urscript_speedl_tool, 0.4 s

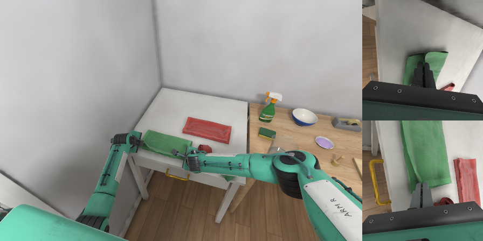R 23 785 533, -20 73 66, 22 -62 75, 2. L -232 783 624, 18 79 59, 22 -62 76, 3. Base. Head 16 44. Camera 1587, 0 70 72, 100 0 0

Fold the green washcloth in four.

speedl(in_tool([-0.009, -0.022, 0.024, 0.01, -0.01, 0.00]), a=5) # right
rq_move(255) # right
speedl(in_tool([-0.001, -0.021, 0.025, 0.01, 0.00, 0.00]), a=5) # left
rq_move(254) # left
set_base([0.000, 0.000, 0.000])
set_head([0.00, 0.00])
